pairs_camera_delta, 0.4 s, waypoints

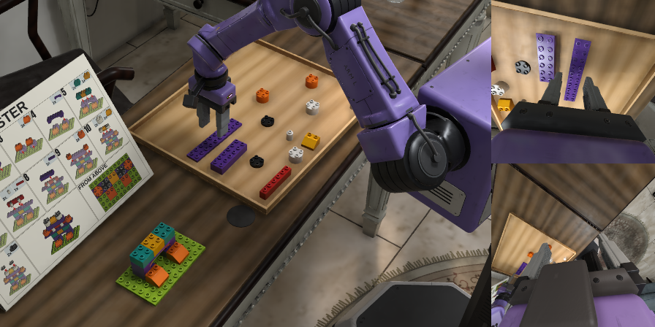R 305 -549 1629, 0 71 71, 98 -15 15, 94. L -72 -85 1500, 0 71 71, -79 -44 43, 41. Camera 1069, 0 -70 -71

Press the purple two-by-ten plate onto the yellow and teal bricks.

R: position x=+0 y=+0 z=-1 rotation rx=-0.1 ry=+0.1 rz=+0.0 | L: position x=+3 y=+3 z=+19 rotation rx=+0.5 ry=+0.0 rz=+0.1
